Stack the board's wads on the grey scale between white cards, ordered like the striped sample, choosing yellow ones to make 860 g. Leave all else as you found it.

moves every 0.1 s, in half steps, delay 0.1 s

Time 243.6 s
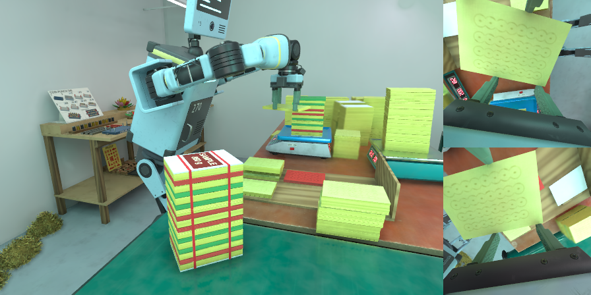C515 R561531518498600498574500433076e504487469 L572530551502600502426500567075e560482626

R523456528 L522456516498504500500
R508484512502502498500
hold
hold
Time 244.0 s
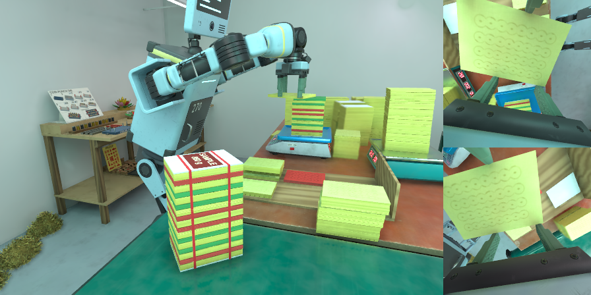C515 R565521523497600498572500431076e508481477 L578521556502600502428500569075e559478629

hold
hold
B501501503
B506504514
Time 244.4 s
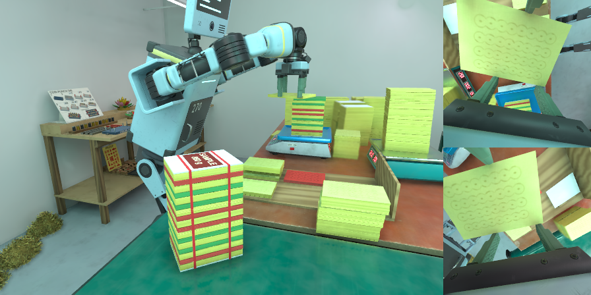C515 R565521523498600498572500431076e508481477 L578521556502600502428500569075e559478628

B512509529
B518513544
B523517556
B527520564
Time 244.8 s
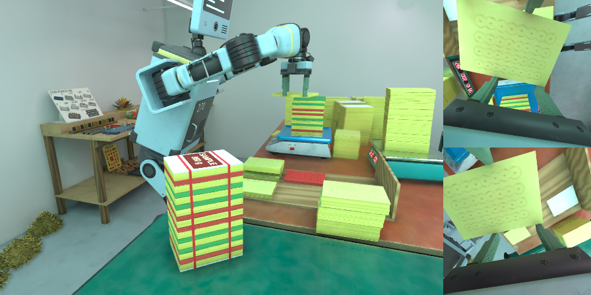C515 R572521530498600498576500435076e521481484 L582521564502600502424500565075e560478639

B528521568
B527521568
B525519563
B522517555
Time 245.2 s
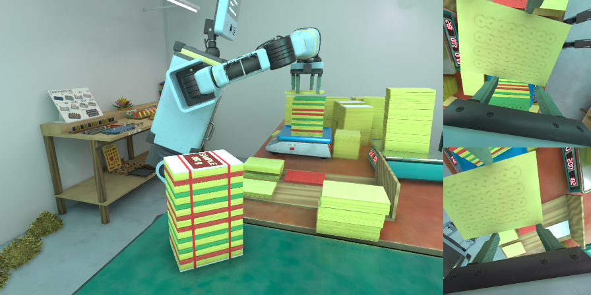C515 R597521565498600497589500453076e554481505 L600521600501600502411500546075e561478665

B517513542
B511508527
B505503512
hold
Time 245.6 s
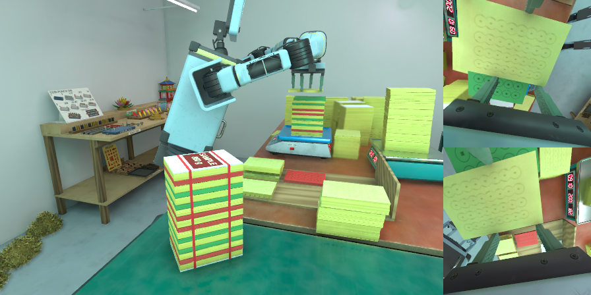C515 R607522589499600497594500466076e573481524 L605521624501600502406500534075e558478683

hold
hold
hold
hold
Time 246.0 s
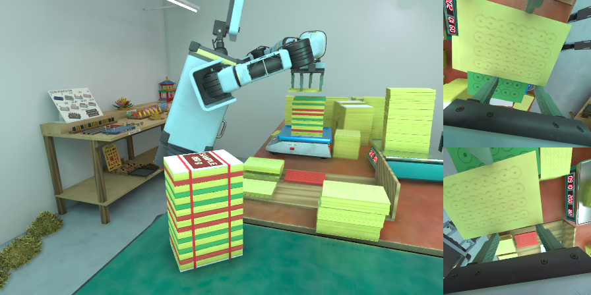C515 R607521589499600497594500466076e573481524 L605521624501600503406500534075e558478683

hold
hold
hold
hold
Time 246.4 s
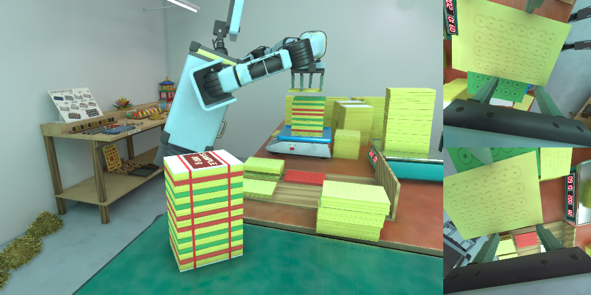C515 R607521589499600497594500466076e573481524 L605521624501600503406500534075e558478683

hold
hold
R517500536 L515500524
R535504567 L535502557
R544512585 L544512575
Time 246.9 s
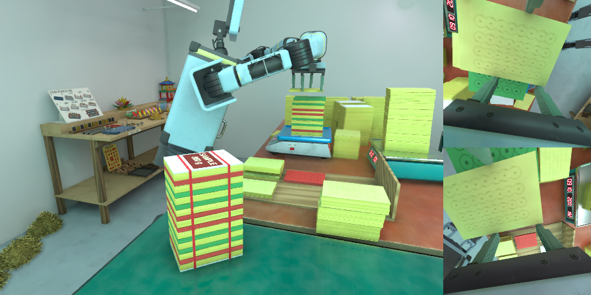C515 R609521593499600497594500466076e573481527 L607521628501600503406500534075e558478684

R544518583 L544520575
R535528565 L535528555
R523534542 L521534534
R512534524 L510532514
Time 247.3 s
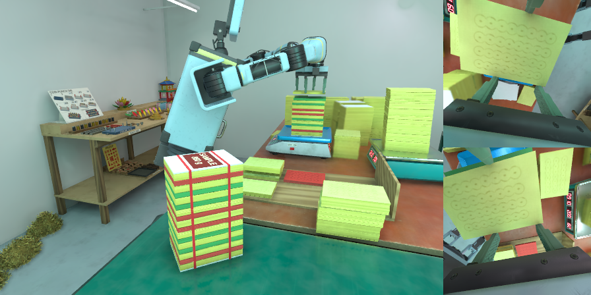C515 R618527608498600497594501466076e574484547 L616526643500600502406500534075e557482690

R504526510 L504526504
R498516498 L502516504
R494506488 L504504510
R492500482 L506500516
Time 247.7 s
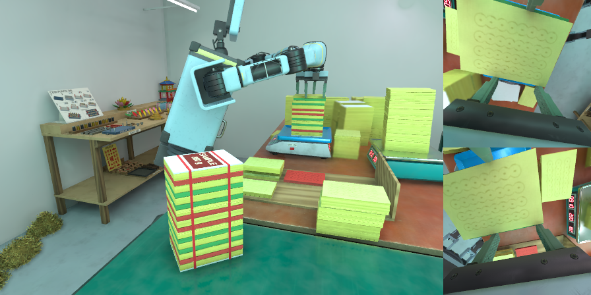C515 R618531609499600498594500466076e574487549 L617531645501600502406500534075e557485692

R494494482 L506496518
R496468488 L502470510
R498440490500498500500 L498440498500498500500
R496424476500496500500 L492424476500496500500
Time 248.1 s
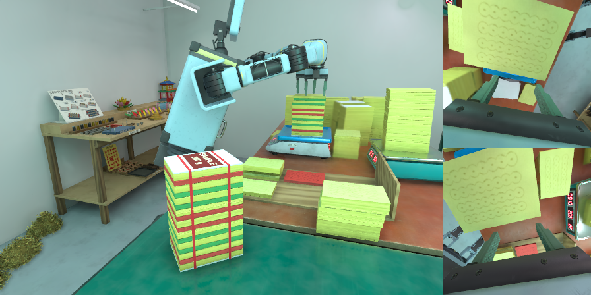C515 R618527605499600498594500466076e575486544 L618526648501600502406500533075e557485693

R493428456500494500500 L485426454500494500500
R489450430500494500500 L479450430500494500500e505466454
R486480412500492500500e494476410 L476482413500494500500e507478452
R486508408500492502500e490486402 L476510407500494500500e511494454
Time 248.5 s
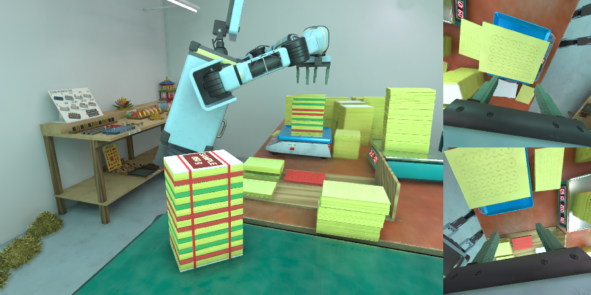C515 R615514594500600498595500470076e573479537 L614513636501600502404500529075e557477685

R484528410500494502500e490504402 L474528409500492500500e515504454
R484536414500494500500 L476536413500492500500
R486550416498494500500 L476550417500494500500
R486556420498494502500 L478556420500496500500
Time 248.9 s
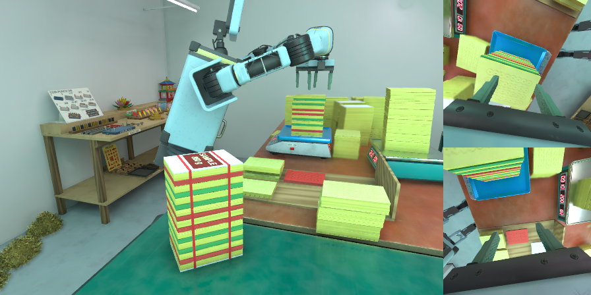C515 R612520574500600498597500475076e570479515 L608520616500600502403500524075e560477675

R488556424500494502500 L478556424500496500500
R488562426 L477562428500494500500
R487566428500496500500 L479566430498494500500
R487570434500494500500 L481572434498496500500
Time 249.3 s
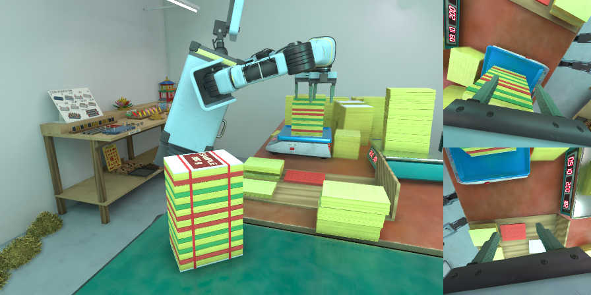C515 R609534557499600498598500479076e566486498 L604533599501600502402500520075e563482665

R487574438500494500500 L481574438500496500500
R489580442500494500500 L483578442500494500500
R493580450 L485580450500494500500
R495582462500496500500 L487584464500496500500e505538468
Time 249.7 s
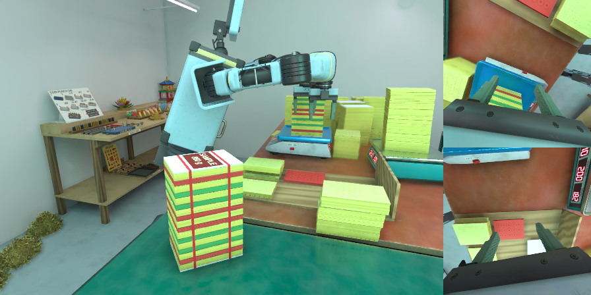C515 R606550544500600498599500483076e561495485 L600550586500600502401500516075e565490655

R497580474500496500500 L490578476498496500500e504536478
R498548488 L496548488e502522490
R500514498500498500500
hold
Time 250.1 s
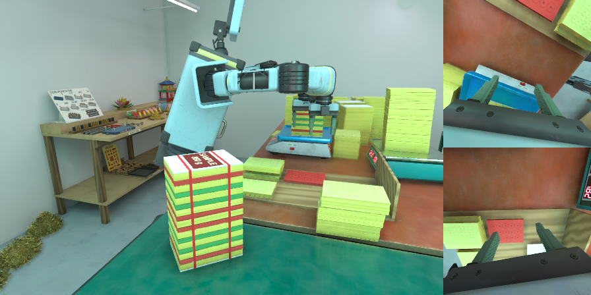C515 R605563539500600498599500485076e558502480 L598563581500600502401500514075e566498649

hold
B500499499
B498495490
B495487474
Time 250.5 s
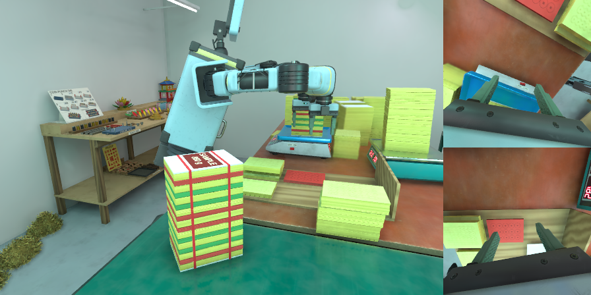C515 R605563538500600498599500486076e558502480 L598563581500600501401500514075e566497649

B491480458
B489475449
B489474449
B491478455
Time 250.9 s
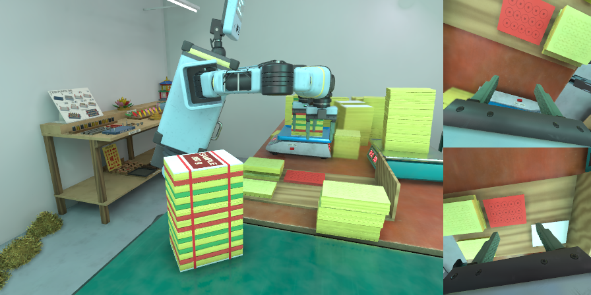C515 R593563513500600498596500473076e542502464 L591563555500600502404500527075e568497631

B494485469
B498494487
L504500506500500500500
hold
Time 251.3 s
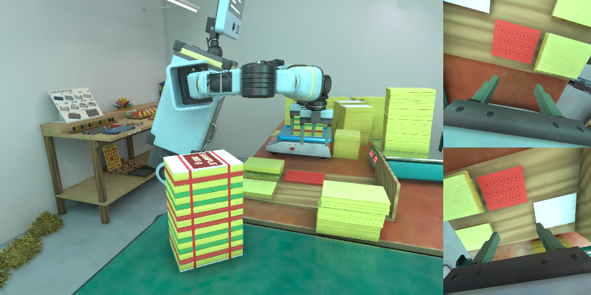C515 R584563498500600498594500466076e526502451 L586563541501600502406500534075e569497614

hold
hold
hold
hold
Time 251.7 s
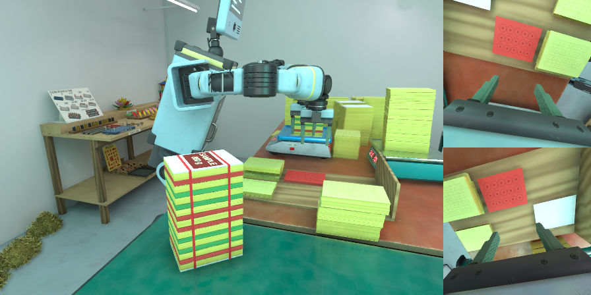C515 R585563499499600498594500466076e527502452 L587563542501600502406500534075e569497615

hold
R500536502 L500536502
R500574502 L500572502
R502598504 L500596502
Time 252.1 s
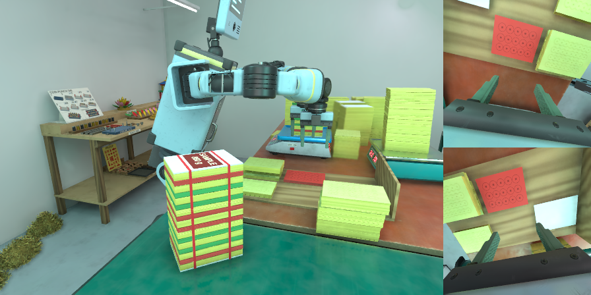C515 R585566499500600498594500466076e527503452 L587566542501600502406500534075e569499615

R504598506 L502598502
R502594504 L500594504
R500580502e510530510 L500580502
R500546502 L500546500
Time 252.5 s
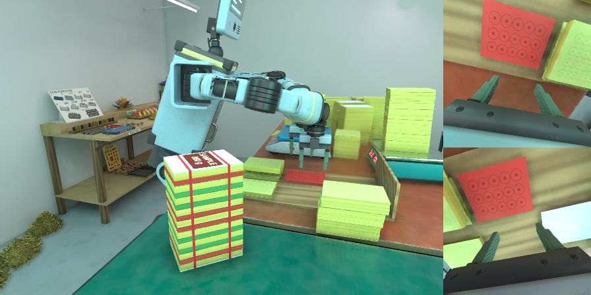C515 R586590500499600498594500466076e529513454 L587589543500600502406500534075e569511614

L498516500
R500500500 L500500502
R498500500500498500500
hold
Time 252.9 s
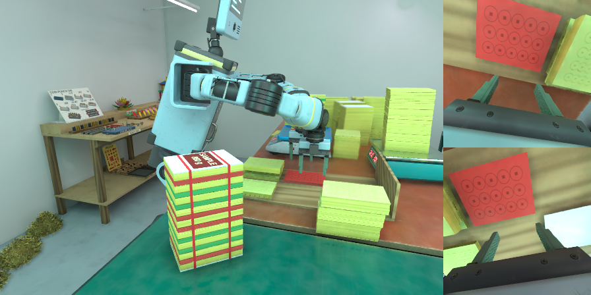C515 R586593500499600498594500466076e530515455 L587593543501600502406500534075e568514613

R500500500500500500500
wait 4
R500500502
hold
hold
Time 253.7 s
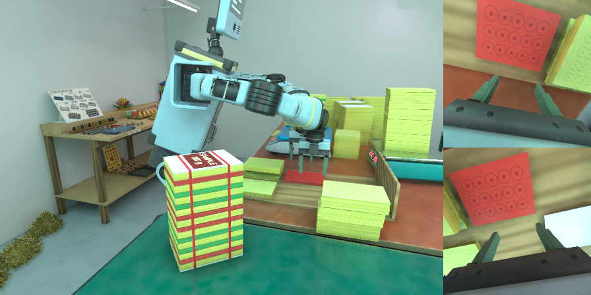C515 R586593500499600498594500466076e530515455 L587593543501600502406500534075e569514613

hold
R498532500 L496532494
R496560500500502500500 L494562490
R496562498 L494564492500502500500
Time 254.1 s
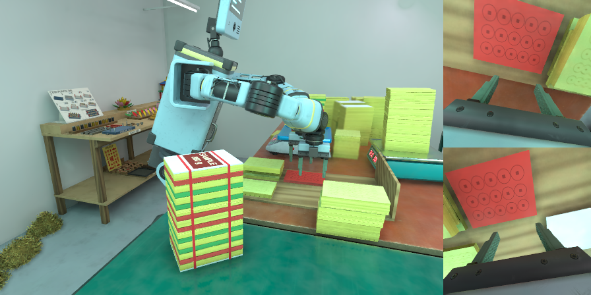C515 R585598501499600498594500466076e530516455 L586598542500600502406500534075e568516612

R502544500 L498544494
R504524510 L496524492
R506506520 L494508482
R508500518 L494500482
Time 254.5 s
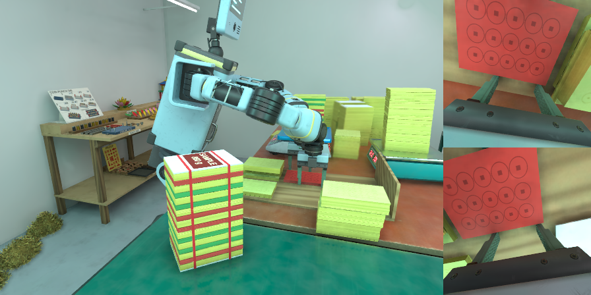C515 R585606501499600498594500465076e532521457 L586606541500600502406500535075e566523609

R506500516 L492500482
R504500516
R504496514 L492496486
R504478512 L494478488
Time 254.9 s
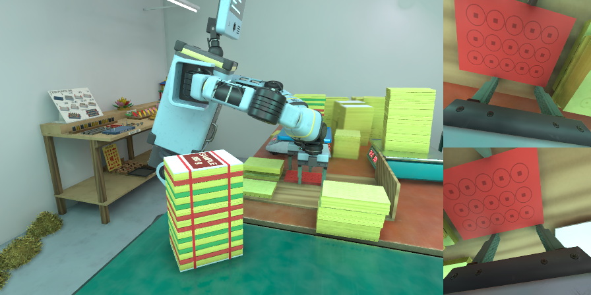C515 R586606503499600496594500466076e533522458 L586606539501600503406500534075e564523606

R504454510 L494452490
R502424512504502498500e496460490 L496424494
R500408514 L496408498498504502500
R501402532502506498500 L502404518498506502500
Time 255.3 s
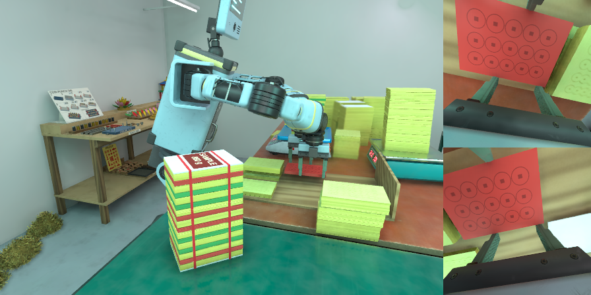C515 R586594504499600497594500465076e533517457 L585594539501600503406500534075e566518608

R501408552502510500500 L505408540498510502500
R505410566502510500500 L509410554496510502500e523434566
R505410572502510500500 L509412558498510502500
R505412572502510500500 L509414558498510502500
